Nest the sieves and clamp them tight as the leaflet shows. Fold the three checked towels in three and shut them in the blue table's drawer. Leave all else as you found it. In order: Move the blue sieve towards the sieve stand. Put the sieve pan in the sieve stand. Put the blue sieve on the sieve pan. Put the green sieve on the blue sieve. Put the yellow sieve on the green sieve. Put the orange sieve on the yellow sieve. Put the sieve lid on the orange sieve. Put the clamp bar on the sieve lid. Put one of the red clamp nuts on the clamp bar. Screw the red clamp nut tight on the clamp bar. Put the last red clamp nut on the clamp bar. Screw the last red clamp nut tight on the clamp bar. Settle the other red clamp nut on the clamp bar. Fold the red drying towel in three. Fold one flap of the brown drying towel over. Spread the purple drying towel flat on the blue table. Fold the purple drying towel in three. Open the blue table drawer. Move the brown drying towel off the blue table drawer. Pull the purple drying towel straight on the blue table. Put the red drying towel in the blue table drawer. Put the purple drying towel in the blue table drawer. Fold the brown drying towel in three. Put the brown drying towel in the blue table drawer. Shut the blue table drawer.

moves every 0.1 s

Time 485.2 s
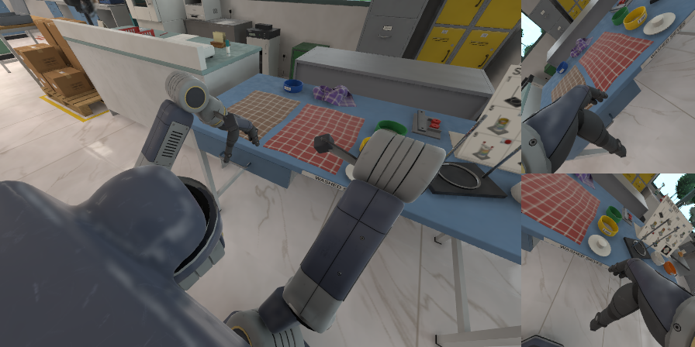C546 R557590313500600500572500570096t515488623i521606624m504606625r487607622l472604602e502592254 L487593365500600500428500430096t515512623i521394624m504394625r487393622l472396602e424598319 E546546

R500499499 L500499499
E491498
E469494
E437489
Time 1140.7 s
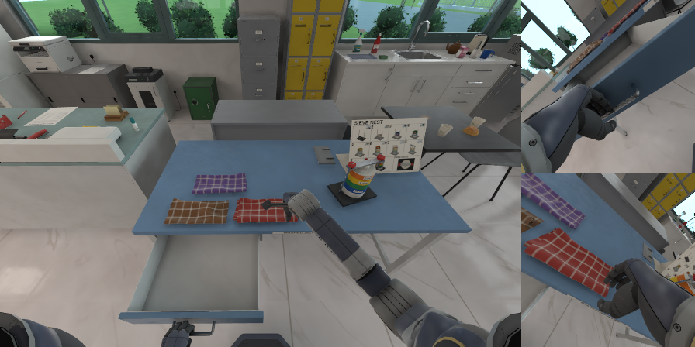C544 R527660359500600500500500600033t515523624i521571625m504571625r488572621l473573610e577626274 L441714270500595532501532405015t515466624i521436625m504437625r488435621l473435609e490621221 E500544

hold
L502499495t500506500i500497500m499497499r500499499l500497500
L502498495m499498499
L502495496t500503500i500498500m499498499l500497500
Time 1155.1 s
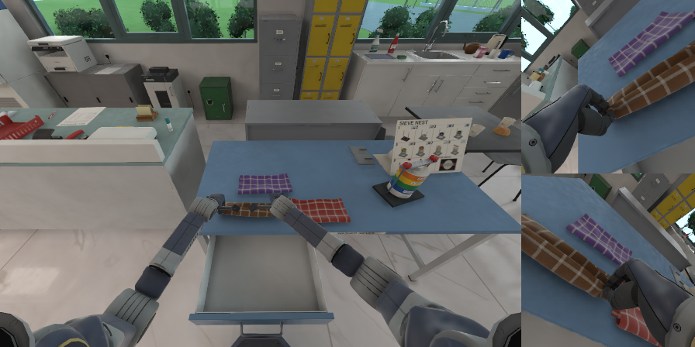C544 R516678374500600507500493600000t515549620i516561626m503557625r487552622l472554610e569623285 L458679374500600508500508400000t521450619i519438626m505442625r488447622l473445609e430629270 E500544

R500476504497500500500 L500475505496500500500
R500473504496500500500 L500473504496500500500
R500472503496500500500 L501472504496500500500i501526489
R500470503497500500500e503487514 L501471503497500500500
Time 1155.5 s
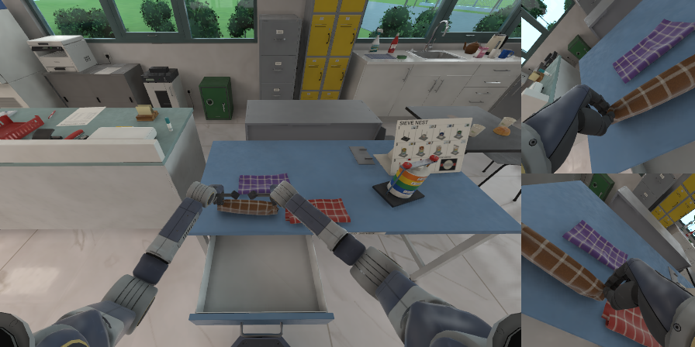C544 R516666376500600501500499600000t515549620i516561626m503557625r487552622l472554610e569619289 L458666376500600501501501400000t520450619i518438626m505443625r488447622l473445609e428626276 E500544

R500469502e503487513 L500469502498500500500
R501468501499500500500e503489511 L500468501
R501470500 L501469500
R501472499 L500472499
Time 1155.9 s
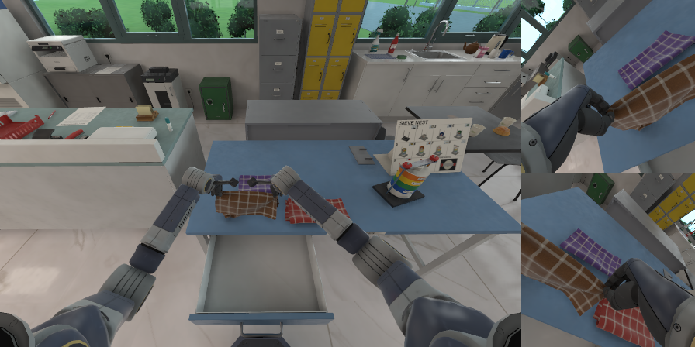C544 R516653377500600500500500600000t515549620i516561626m503557625r487552622l472554610e571614294 L458653377500600500501500400000t520450619i518438626m505443625r488447622l473445609e426622281 E500544

R500477499 L500477499
R500485499 L500485499
R500492499 L500491499
hold
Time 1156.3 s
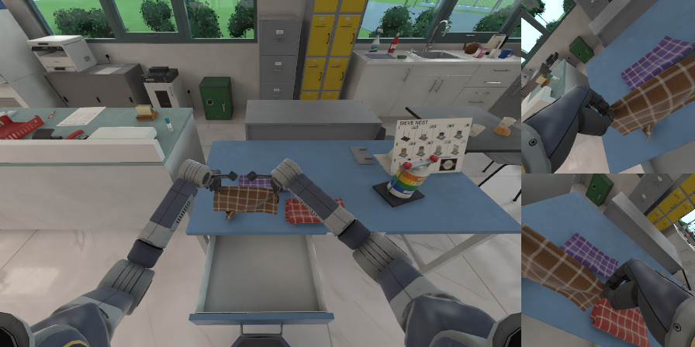C544 R516647377500600500500500600000t515549620i516561626m503557625r487552622l472554610e571613295 L458647377500600500500500400000t520450619i518438626m505443625r488447622l473445609e425621283 E500544

hold
hold
hold
hold
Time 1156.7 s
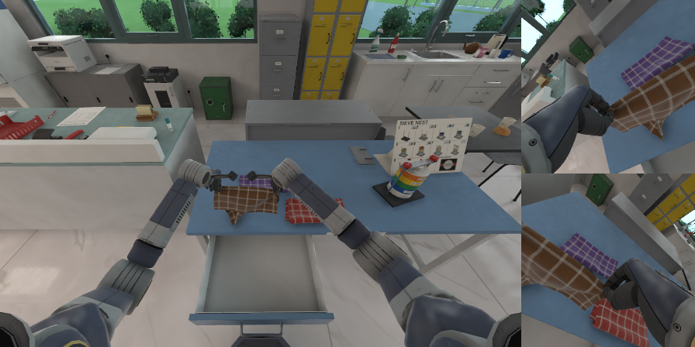C544 R516647377500600500500500600000t515549620i516561626m503557625r487552622l472554610e571613295 L458647377500600500500500400000t520450619i518438626m505443625r488447622l473445609e425621283 E500544

hold
hold
hold
hold
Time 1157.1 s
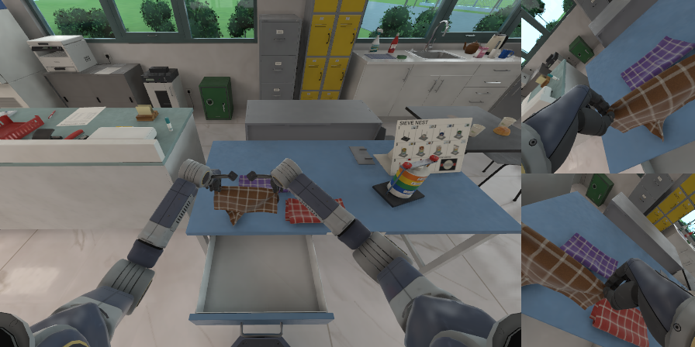C544 R516647377500600500500500600000t515549620i516561626m503557625r487552622l472554610e571613295 L458647377500600500500500400000t520450619i518438626m505443625r488447622l473445609e425621283 E500544

hold
hold
R499495502501500500500 L499496502501500500500
R497490507503500500500 L497490507502500500500
R494483514505500500500 L494482514505500500500
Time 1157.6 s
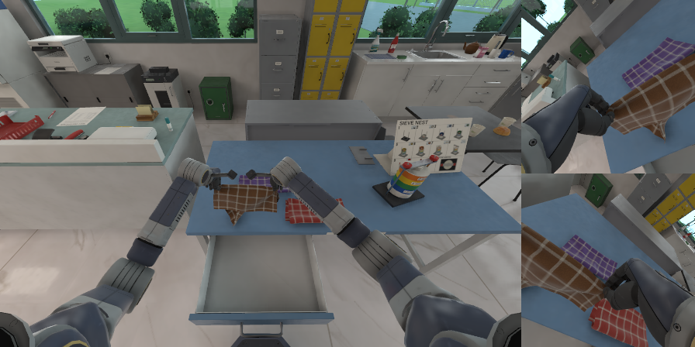C544 R515646378500600501500499600000t515549620i516561626m503557625r487552622l472554610e570612297 L458646378500600501501501400000t520450619i518438626m505443625r488447622l473445609e425620284 E500544

R491476520507500500500 L491476520507500500500e493488511
R489471527509500500500 L489472526509500500500
R489472531511500500500 L488471531511500500500
R492476535513500500500e489482515 L491476536513500500500
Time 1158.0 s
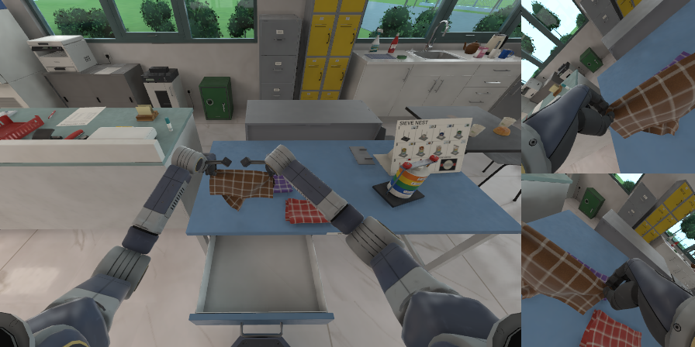C544 R511634391500599514500486599000t515549620i516561626m503557625r487552622l472554610e566605303 L453634390500599514500514401000t520450619i518438626m505443625r488447622l473445609e423615289 E500544

R495483538514500500500e490484513 L494483538514500500500
R498492536513500500500 L497493535514500500500
R499502530512500500500 L499502530513500500500
R500512518511500501500 L500512519510500500500
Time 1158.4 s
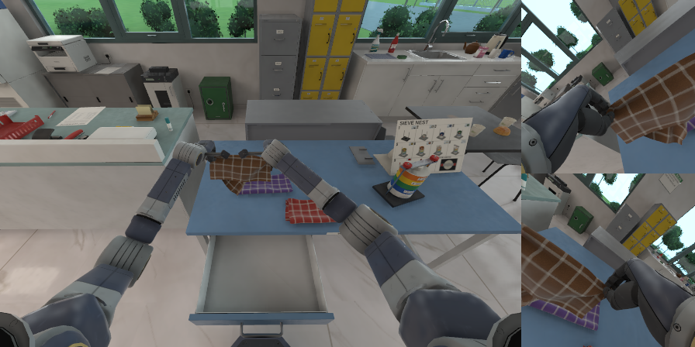C544 R509630407500595532500468595000t515549620i516561626m503557625r487552622l472554610e562600306 L451630407500594533500533406000t520450619i518438626m505443625r488447622l473445609e425611293 E500544

R500521506508500501500 L501520507508500500500
R501528496505500500500 L501527496505500500500
R501530490504500500500 L501529489503500500500
R502530487 L500530486503500500500
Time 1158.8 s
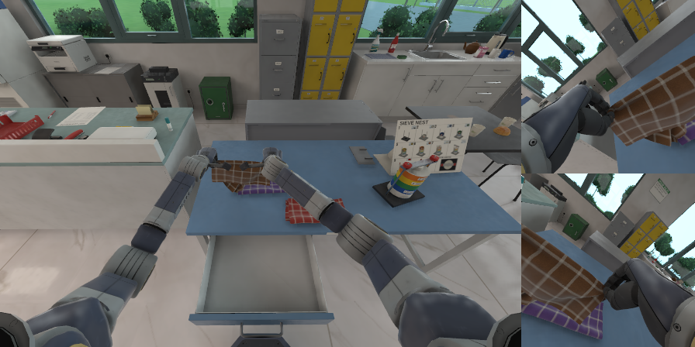C544 R509641408500591540500460591000t515549620i516561626m503557625r487552622l472554610e561607302 L451641407500592540500540408000t520450619i518438626m505443625r488447622l473445609e427617288 E500544

R501529485502500500500 L500529485
R501527483e502513489 L500527484
R500525481e503512489 L500525482
R500523480e503513487 L501524479
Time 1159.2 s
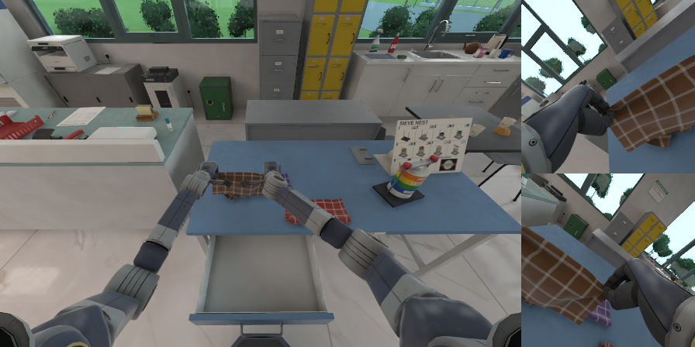C544 R509652402500591542500458591000t515549620i516561626m503557625r487552622l472554610e563613297 L451652402500591542500542409000t520450619i518438626m505443625r488447622l473445609e429624280 E500544

R501522478e503514486 L501522478
R501521477 L500521477
R501521476 L500521476
R501520476 L501520476
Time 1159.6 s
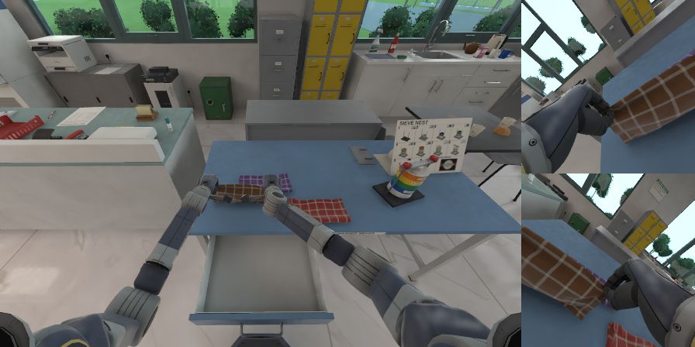C544 R509662393500591542500458591000t515549620i516561626m503557625r487552622l472554610e564620289 L451662393500591542500542409000t520450619i518438626m505443625r488447622l473445609e431630270 E500544

R500519476 L501519477
R500519476 L500518477e505508478
R500518477 L500518476e505507478
R500516477 L500517477
